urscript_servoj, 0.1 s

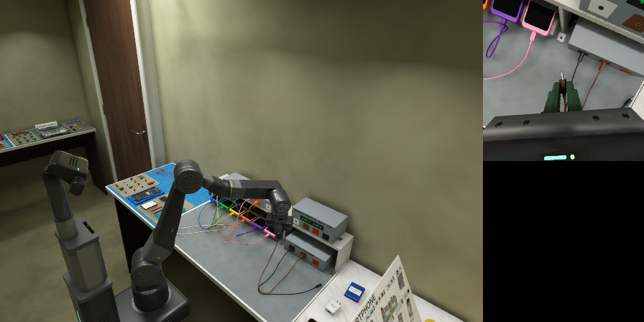R joints 30 33 67 14 72 -61, 547 -297 152, 25 13 -96, 46 -89 0, 10. Torso joints 324. Base. Camera -331 -908 1013, 65 63 -43, 70 -72 1
servoj([0.5287, 0.5760, 1.1621, 0.2515, 1.2612, -1.0641])
rq_move(231)
set_torso([0.324])
set_base([0.000, 0.000, 0.0000])

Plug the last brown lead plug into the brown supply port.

servoj([0.5363, 0.6226, 1.0533, 0.2170, 1.2610, -0.8124])
rq_move(254)
set_base([0.000, 0.000, 0.0004])
